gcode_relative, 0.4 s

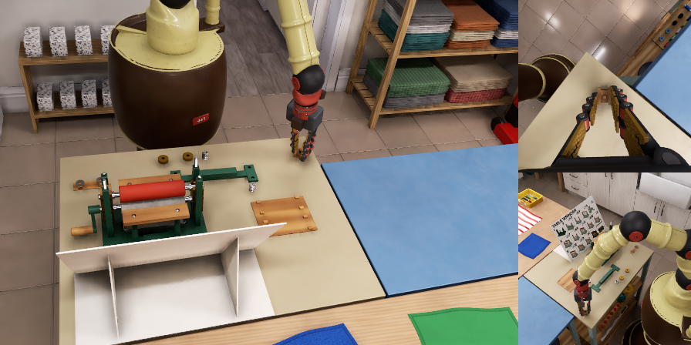R 521 140 27, -6 17 -98, 95 32 0, 25. Base. Camera 1307 -782 1017, -53 51 -68, 62 78 11

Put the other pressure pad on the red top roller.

G91 G1 X1.9 Y-18.5 Z42.8 A-0.1 B0.2 C2.3 S15.7
